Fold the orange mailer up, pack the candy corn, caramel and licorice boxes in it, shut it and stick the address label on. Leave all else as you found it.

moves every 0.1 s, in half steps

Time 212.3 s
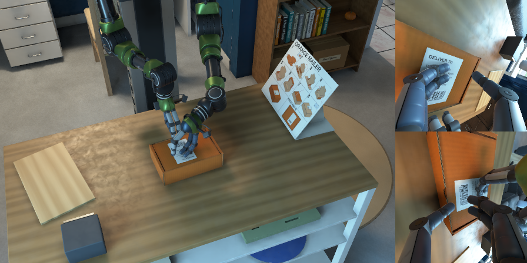C544 R473784542524582448536442427023t500479645i512520647m488519646e415736625 L480786517458580458441441445042t500529646i512470647m488470647e508725632

R420462512475480487500 L494508527
R401456497473478484500 L489510536i500483501
R389456486471478483500 L483512544i500485501m500487501
R384456474473482484500 L478514554i500487501m500489501
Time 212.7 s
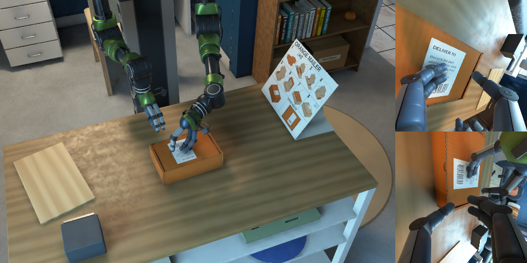C544 R457777541539570440539429441023t500479645i512520647m488519646e404739638 L479785522458581458441441445046t500529646i512466647m488466647e507728637

R387460469474486486500 L477514558i500489501m500491501
R394464465478492487500 L475514559i500490501m500493501
R410472468484496490500 L478514554i500492501m500494501
R431480473489498494500 L482516543i500493501m500495501
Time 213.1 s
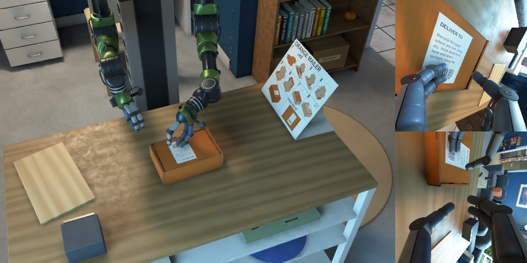C544 R440771535547560435536420452023t500479645i512520647m488519646e400739645 L475786530458581458441441445045t500529646i512467647m488467647e505732646

R456488483 L490514525i500494501m500496501
R476494491496500498500 L500512503i500494501m500497501
L510508478i500494501
L520508453i500495502m500497501
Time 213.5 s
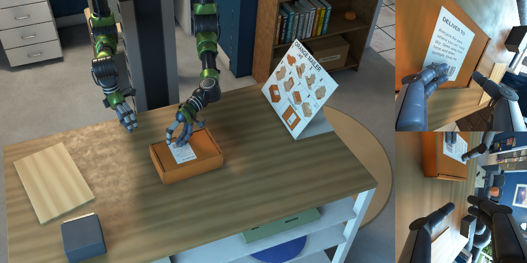C544 R436770533548557434535418454023t500479645i512520647m488519646e400739645 L476786530458581459441441445043t500529646i512469647m488469647e505733647

L528508435m500497501
L533508426i500495502m500498501
L533508431m500498500
L526508442i500494501
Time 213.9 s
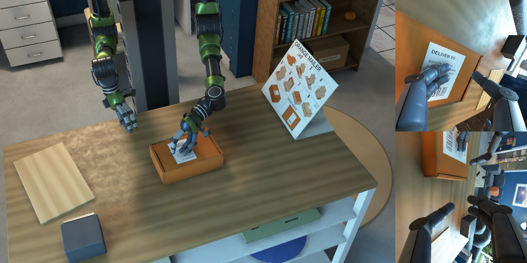C544 R436770533548558434535418454023t500479645i512520647m488519646e400739645 L480786518457581459441441444039t500529646i512473647m488472647e507726633

L521510460
L513512478i500492501
L508512491
Li500490501
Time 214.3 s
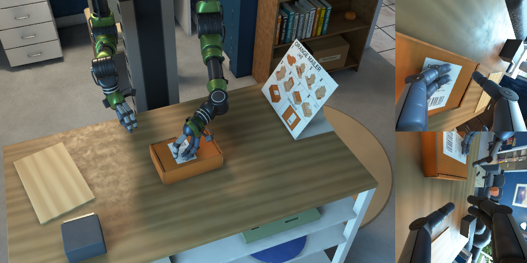C544 R436770533548557434535418454023t500479645i512520647m488519646e400739645 L482787513457581459441441444038t500529646i512474646m488473646e509720626

hold
Li500489502
Li500489502m500494502
Li500488502m500493502
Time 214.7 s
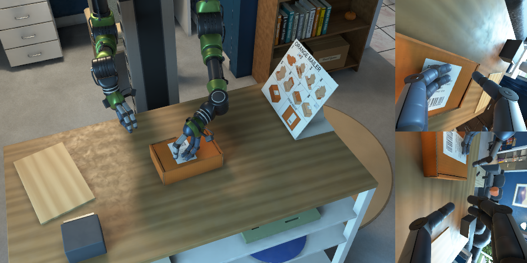C544 R436770533548557434535418454023t500479645i512520647m488519646e400739645 L482787513457581459441441444038t500529646i512474646m488473646e509720625

R505504503499502496500t500497500i500503500m500503500 L501506501
R526524517499506472500 L501486501
R550546533499512442500t500496500i500504500m500504500 L507462505i500487503
R571564547505524415500t500496500i500504500m500504500 L530444522i500489502m500494501
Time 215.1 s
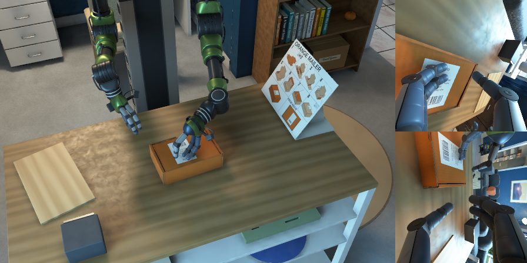C544 R441775535556547432517413453030t500476645i512523647m488523646e399739649 L483784513457581460441441444046t500529646i512464648m488468648e509721627

R580570555515534402500t500496500i500504500m500504500 L560432541i500498500m500501499
R581572559527544401500t500496500i500504500m500504500 L587426559i500507499m500504499
R580570557538552405500t500496500i500504500m500504500 L603422569i500509498m500504499
R579568553551558412500t500496500i500504500m500504500 L612422572
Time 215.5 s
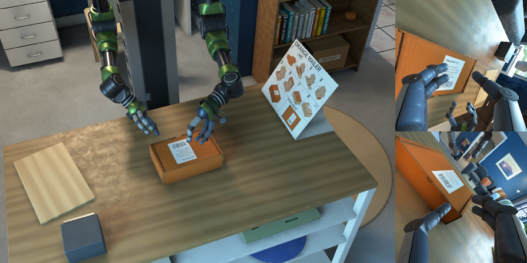C544 R456786544557526422457429444040t500471646i512528647m488528646e397738659 L497771522458581459441441445042t500529646i512469647m488471647e512728638

R579568550559560419500t500496500i500504500m500504500 L613422571i500504499m500502500
R578566549564564427500t500496500i500504500m500504500 L613422571
R574564547569564436500t500496500i500504500m500504500 L612422569m500501500
R567556545567560446500t500489500i500511500m500511500 L602428564
